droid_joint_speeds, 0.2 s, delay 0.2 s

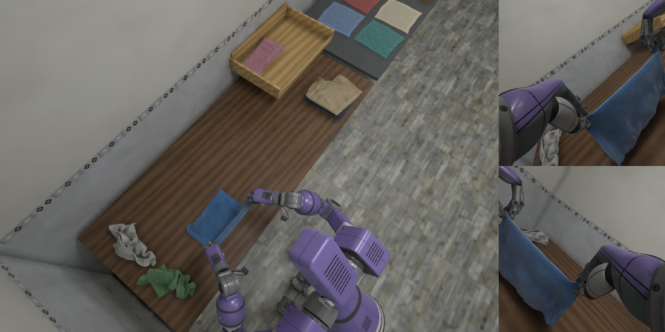R joints 56 32 -17 128 33 -76 18, 544 -126 222, 41 16 -90, 83 34 44, 0, tips 15 39 125, 20 55 127, 4 52 125, -12 47 122. L joints 56 37 -17 127 36 -73 20, 544 145 222, 40 -16 -90, -83 34 -44, 0, tips 18 -38 125, 24 -54 126, 5 -53 126, -13 -47 121. Torso joints 418. Base. Camera 311 231 1583, 24 -33 -91, -79 -62 2

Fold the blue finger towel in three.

[-0.25, 0.07, -0.03, 0.21, -0.05, -0.12, 0.09, 1.00, 0.000, 0.000, 0.000, 0.000, 0.000, 0.000, 0.000, 0.000, 0.000, 0.000, 0.000, 0.000, -0.22, 0.08, -0.05, 0.21, -0.07, -0.17, 0.10, 1.00, 0.000, 0.000, 0.000, 0.000, 0.000, 0.000, 0.000, 0.000, 0.000, 0.000, 0.000, 0.000, 0.000, 0.000, 0.000, 0.00]
